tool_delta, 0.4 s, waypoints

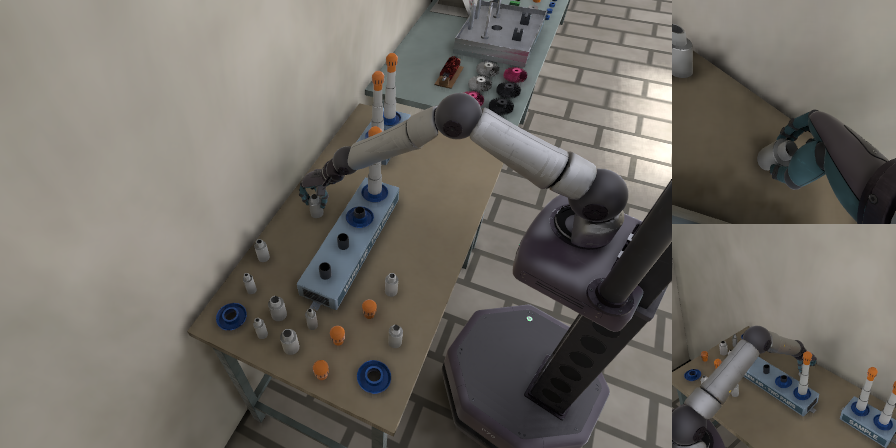R -127 1080 996, 0 100 0, -88 0 48, 33, tips 15 21 124, 24 69 125, 7 69 125, -9 40 63, -21 39 56. Base. Camera 1884, -4 77 64, 100 6 0

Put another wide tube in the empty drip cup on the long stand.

R500474450500500498484t506546479i497475491m498476489r500500496l500501498
